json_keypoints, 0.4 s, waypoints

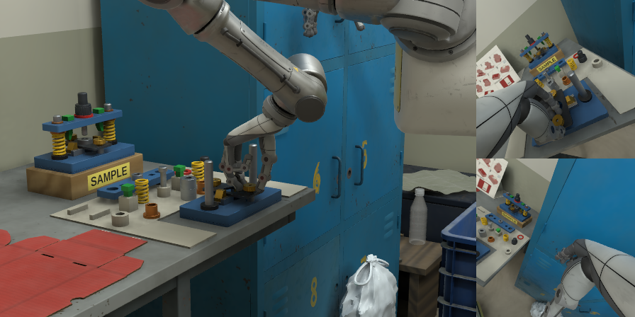R 288 -456 312, -10 12 -99, 94 -31 -14, 104, tips 9 -10 133, 25 112 135, 7 113 135, -11 113 131. L 396 -85 52, 0 0 -100, -98 21 0, 22, tips 15 -32 135, 26 -69 136, 7 -70 135, -11 -43 71. Camera 89 1317 466, 22 -94 -25, -97 -23 -1
{"right": {"points": [300.2, -470.4, 430.4, 229.5, -436.3, 320.5, 345.7, -475.2, 303.4], "thumb": [8.8, -10.0, 133.1], "index": [24.9, 112.3, 134.9], "middle": [6.5, 112.7, 135.3], "ring": [-11.4, 113.1, 131.3]}, "left": {"points": [395.8, -84.9, 172.3, 375.4, -80.5, 52.3, 416.5, -89.2, 52.3], "thumb": [15.4, -31.6, 134.6], "index": [25.6, -69.4, 135.7], "middle": [7.0, -70.4, 135.3], "ring": [-10.6, -43.4, 71.5]}}

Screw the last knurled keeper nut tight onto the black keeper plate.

{"right": {"points": [300.3, -470.4, 430.4, 229.6, -436.3, 320.5, 345.8, -475.2, 303.3]}, "left": {"points": [396.1, -84.8, 172.2, 384.6, -82.3, 52.2, 407.8, -87.1, 52.3], "thumb": [16.4, -42.5, 131.7], "index": [25.0, -62.6, 134.3], "middle": [7.0, -65.1, 133.9], "ring": [-10.6, -43.3, 69.4]}}
